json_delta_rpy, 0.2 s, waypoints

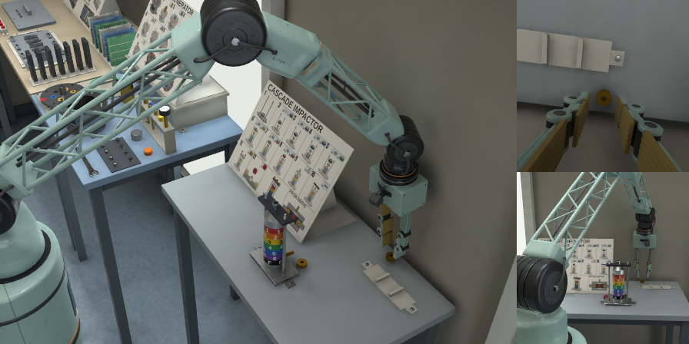R 899 -365 912, 10 0 -100, 1 100 0, 39. Camera 6 -1200 2047, 40 68 -61, 86 -51 0

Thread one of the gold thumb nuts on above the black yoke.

{"arm": {"position": {"x": 0.0, "y": 1.5, "z": -16.0}, "rotation": {"roll": -0.1, "pitch": -0.1, "yaw": 0.9}}}
